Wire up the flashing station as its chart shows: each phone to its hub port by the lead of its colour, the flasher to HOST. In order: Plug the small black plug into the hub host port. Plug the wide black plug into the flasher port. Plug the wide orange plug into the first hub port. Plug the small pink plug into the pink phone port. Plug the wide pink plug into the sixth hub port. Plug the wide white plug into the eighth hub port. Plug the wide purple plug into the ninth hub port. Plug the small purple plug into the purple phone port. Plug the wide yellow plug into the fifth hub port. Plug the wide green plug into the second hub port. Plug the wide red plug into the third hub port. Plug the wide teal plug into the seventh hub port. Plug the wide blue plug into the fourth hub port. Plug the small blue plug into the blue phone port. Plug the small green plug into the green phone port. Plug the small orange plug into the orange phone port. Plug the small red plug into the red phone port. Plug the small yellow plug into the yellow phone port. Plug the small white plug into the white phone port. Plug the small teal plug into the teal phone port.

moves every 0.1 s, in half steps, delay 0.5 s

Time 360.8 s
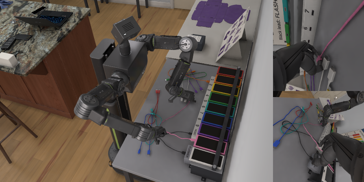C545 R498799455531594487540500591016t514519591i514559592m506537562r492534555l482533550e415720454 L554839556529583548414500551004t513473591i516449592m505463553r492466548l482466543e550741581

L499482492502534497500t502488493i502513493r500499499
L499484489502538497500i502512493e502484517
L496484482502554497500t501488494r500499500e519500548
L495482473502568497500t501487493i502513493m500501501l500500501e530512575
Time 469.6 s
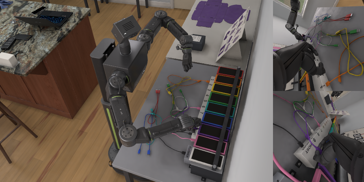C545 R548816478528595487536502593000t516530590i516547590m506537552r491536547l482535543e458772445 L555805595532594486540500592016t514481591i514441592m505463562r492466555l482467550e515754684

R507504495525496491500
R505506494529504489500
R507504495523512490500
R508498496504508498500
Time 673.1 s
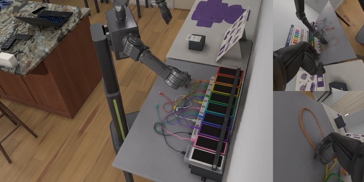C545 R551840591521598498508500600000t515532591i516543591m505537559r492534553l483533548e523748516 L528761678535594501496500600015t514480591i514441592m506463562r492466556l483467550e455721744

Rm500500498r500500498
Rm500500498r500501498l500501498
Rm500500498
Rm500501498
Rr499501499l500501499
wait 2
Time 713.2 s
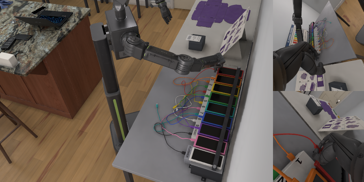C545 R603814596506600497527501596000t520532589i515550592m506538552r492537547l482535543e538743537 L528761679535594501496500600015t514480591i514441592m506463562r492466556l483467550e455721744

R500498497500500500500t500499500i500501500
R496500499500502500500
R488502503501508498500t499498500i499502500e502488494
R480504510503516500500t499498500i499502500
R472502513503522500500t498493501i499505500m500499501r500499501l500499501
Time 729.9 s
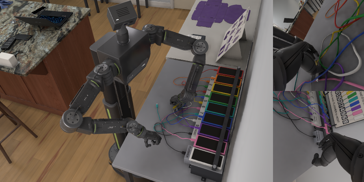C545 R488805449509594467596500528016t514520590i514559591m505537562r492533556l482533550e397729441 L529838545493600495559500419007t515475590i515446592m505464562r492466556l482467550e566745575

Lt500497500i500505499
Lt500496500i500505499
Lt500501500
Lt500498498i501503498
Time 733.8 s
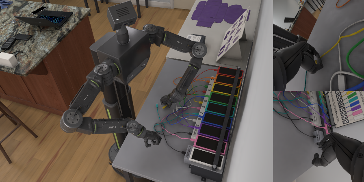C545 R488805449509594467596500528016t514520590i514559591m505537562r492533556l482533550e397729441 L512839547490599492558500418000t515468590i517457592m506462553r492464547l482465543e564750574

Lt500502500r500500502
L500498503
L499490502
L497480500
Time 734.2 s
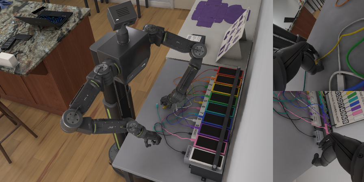C545 R488805449509594467596500528016t514520590i514559591m505537562r492533556l482533550e397729441 L512840546490599492558500418011t514477591i514444592m506463560r492466554l482467549e564750574

L494470498
L488462496499498502500
L484462495
L484466495
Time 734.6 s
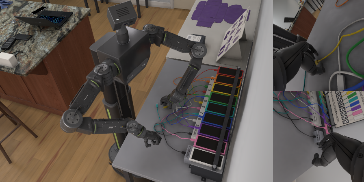C545 R488805449509594467596500528016t514520590i514559591m505537562r492533556l482533550e397729441 L512839546490599492558500418014t514479591i514442591m506463563r492466556l482467550e564750574

L488478496
hold
hold
hold
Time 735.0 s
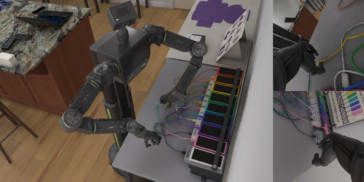C545 R488805449509594467596500528016t514520590i514559591m505537562r492533556l482533550e397729441 L511834545489599492558500419014t514479591i514442591m506463563r492466556l482467550e565747574

hold
L497522500500528500500e486508463
L494542498500554500500e471520437
L495552496500552500500
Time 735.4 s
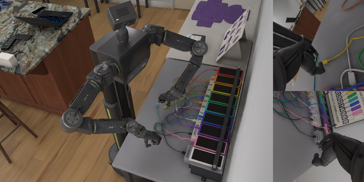C545 R488805449509594467596500528016t514520590i514559591m505537562r492533556l482533550e397729441 L509831545489599492559500419014t514479591i514442591m506463563r492466556l482467550e565746574

L497546498500532500500
L499530502
hold
hold
hold
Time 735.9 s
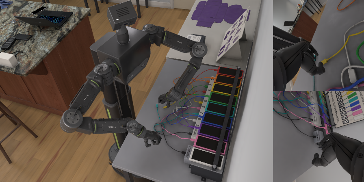C545 R488805449509594467596500528016t514520590i514559591m505537562r492533556l482533550e397729441 L509835544488599494544500410014t514479591i514442591m506463563r492466556l482467550e562749566

hold
Lt500497500i500502501
Lt500495500i500504501
hold
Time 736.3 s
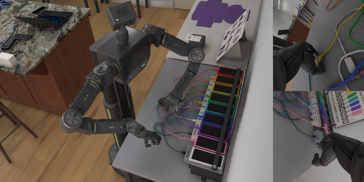C545 R488805449509594467596500528016t514520590i514559591m505537562r492533556l482533550e397729441 L509840544487599495535500406014t514479591i514442591m506463563r492466556l482467550e560751565

Li500505501
Lt500498500i500505501
hold
Lt500498500i500505501
Li500505500
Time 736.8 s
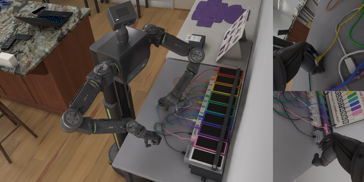C545 R488805449509594467596500528016t514520590i514559591m505537562r492533556l482533550e397729441 L509840544487599495535500406008t514475591i515445591m506463563r492466556l482467550e560751565

Lt501497498i501504498m500500499r500500499
Lt502487492i503512492m500500497r500500498l500500498
Lt503478485i505519485r500500497
Lt503476483i505521483m500500497l501500498
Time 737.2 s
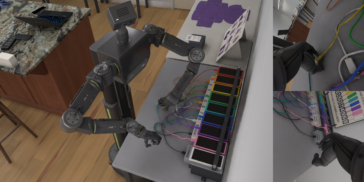C545 R488805449509594467596500528016t514520590i514559591m505537562r492533556l482533550e397729441 L509840544487599495535500406004t514473591i515450592m506463563r492466556l482467550e560751565

Lt503475482i505523482m500500497r500500498l501499498
Lr500500498
Lt503475482i505523482m500500497r500500498l500500498
Lr500500498l500500498
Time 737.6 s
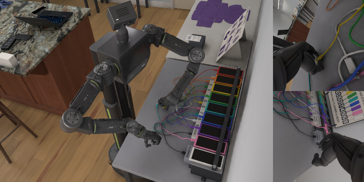C545 R488805449509594467596500528016t514520590i514559591m505537562r492533556l482533550e397729441 L509840544487599495535500406003t515473590i515452591m506463560r492466554l482467548e560751565

hold
Li505523481m500500498r500500498l500500498
hold
hold
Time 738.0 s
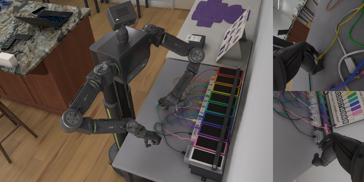C545 R488805449509594467596500528016t514520590i514559591m505537562r492533556l482533550e397729441 L509840544487599495535500406002t515472591i516451591m506463557r492466551l482467546e560751565

L499480504m500499498r500499499l500499499
L497458508
L495432509500498500500t503477483i505522482r500499499
L499418512499494502500t502481487i504519486m500500499r500499498l500499499e524448519
L506408518499478502500t501483489i503517489e532440543
L516404525500464503500t502481487i504519487e538436571
L521416529500456503500t503478485i505521484r499499500e536444587
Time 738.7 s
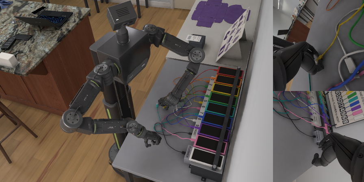C545 R488805449509594467596500528016t514520590i514559591m505537562r492533556l482533550e397729441 L509839544487599495535500406002t515472591i516451592m506462553r492466548l482466543e561750565

L523434526500454503500t503476483i505523482e527456585
L518456522499462502500t503475481i505523480
L516468518500468503500i506523480
L522470520499462502500t503477483i505522482
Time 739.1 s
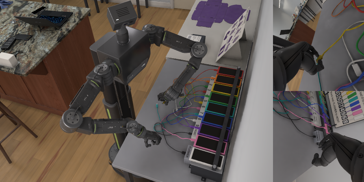C545 R488805449510594467596500528016t514520590i514559591m505537562r492533556l482533550e397729441 L509825546487599493542499409002t515472591i516451592m506462552r492465547l482465542e566740572

L536464526499446502500t502481487i504519486r500499499
L555460533498426503500t502485491i503515490m500499499l500499499
L573462540495412503500t501488493i502513492e481472670
L587474541495404503500t502485491i503515490l500500501e464478675
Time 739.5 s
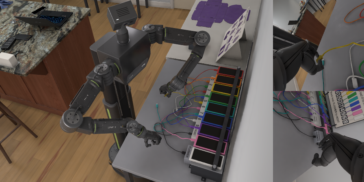C545 R488805449509594467596500528016t514520590i514559591m505537562r492533556l482533550e397729441 L512815550488599490562499422002t515472591i516451592m506462552r491464547l482465542e570734584

L597486541496400502500t502483489i503517488m500501501e449484668
L604494539496398502500t503481488i503519486r500500501e438492650
L608498537496398499500t503478485i504521483
L610502535496398499500t504476483i505522481
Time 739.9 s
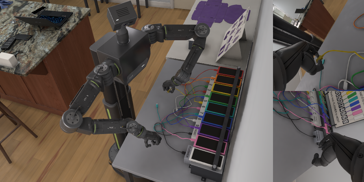C545 R488805449510594467596500528016t514520590i514559591m505537562r492533556l482533550e397729441 L519809553491599485584500446003t515472591i516451592m506462552r491463546l481464542e570730607

L608506531495400496500t504475482i505523480
L597510525495408496500
L583514517495420496500
L561514510497440498500
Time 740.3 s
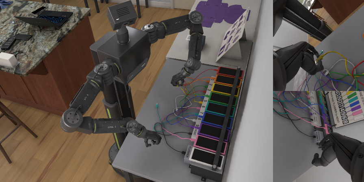C545 R488805449509594467596500528016t514520590i514559591m505537562r492533556l482533550e397729441 L536806560499598480600501500003t514472591i516452592m506462552r491463547l481465543e560728633

L543514503498458499500
L537514498500468497500
L539516495500468497500t504477483i505522481
L549518490500468497500t504481488i504519486m500499499r500500499l500500499
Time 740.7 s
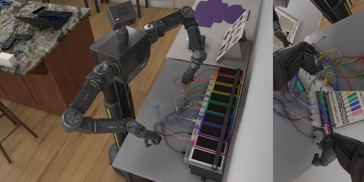C545 R488805449509594467596500528016t514520590i514559591m505537562r492533556l482533550e397729441 L554807564512597481584500554002t514472591i516451592m506462552r491463547l481465543e551728645

L557518486497470498500t503485491i503515489
L559516483498480499500t503484491i503516489
L558514482498488499500t502482489i504518487
L552512480t502479486i505520484m500501501
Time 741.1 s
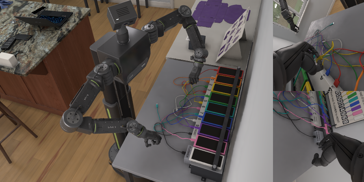C545 R488805449509594467596500528016t514520590i514559591m505537562r492533556l482533550e397729441 L562810565517597484568500574002t514472591i516451592m506462552r491463547l481465543e550729646

L545508482t502481488i504518487
L530504488t501485492i503514491
Lt501488493i503512492
L504500498
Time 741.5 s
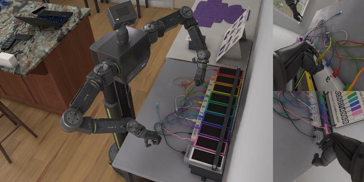C545 R488805449509594467596500528016t514520590i514559591m505537562r492533556l482533550e397729441 L572813563520597486556501583003t516472591i516452592m506461551r491464546l481465542e554730642

hold
hold
hold
hold
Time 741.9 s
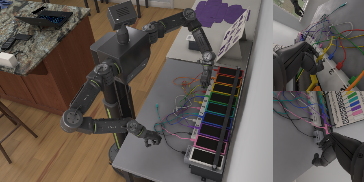C545 R488805449509594467596500528016t514520590i514559591m505537562r492533556l482533550e397729441 L579815560520597486554501584003t516472591i515452592m506462552r491464546l481465542e557730638

hold
hold
L497498500
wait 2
L504498498501502498500
L510500497501504496500
L514500496502506494500
L517500495502508494500
L515498494502508494500
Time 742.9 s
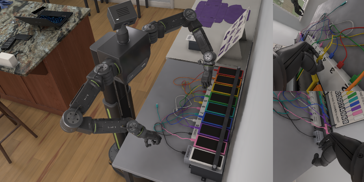C545 R488805449509594467596500528016t514520590i514559591m505537562r492533556l482533550e397729441 L579815560521597486554501584003t516473591i515452592m506462552r491464546l481465542e557731638

L515498494501508496500
L511498496
L508498496
L506500499
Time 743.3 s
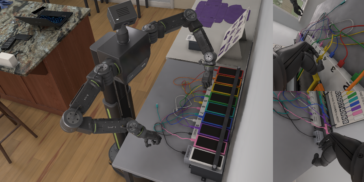C545 R488805449509594467596500528016t514520590i514559591m505537562r492533556l482533550e397729441 L581815559522597486556499583003t516473591i515452592m506462552r491464546l481465542e558731637

L504500501
L505502504500498500500t500488494r500500501l501500501
L505502504503496502500t500486493i503513491
L506502505506492505500t500484491i503516489
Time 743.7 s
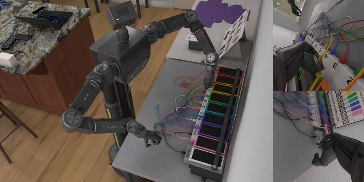C545 R488805449509594467596500528016t514520590i514559591m505537562r492533556l482533550e397729441 L584815558524596486560497580003t516473591i515452592m506462552r491464546l481465542e559731635

L506500502512488507500t501481489i504518487
L504496498522486507500t502479487i504520484
L502492494529484508500t503477485i504521482
L502490494525490504500t504475483i505523480
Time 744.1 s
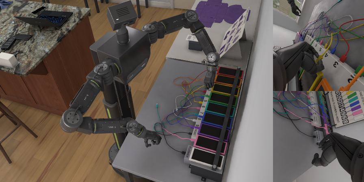C545 R488805449509594467596500528016t514520590i514559591m505537562r492533556l482533550e397729441 L584815558524596486559497580003t515473591i515452592m506462552r491464547l481465542e559731634

L502492494513500503500
L504498495494506508500
L504504498477506513500i505523479
L506504499472496513500
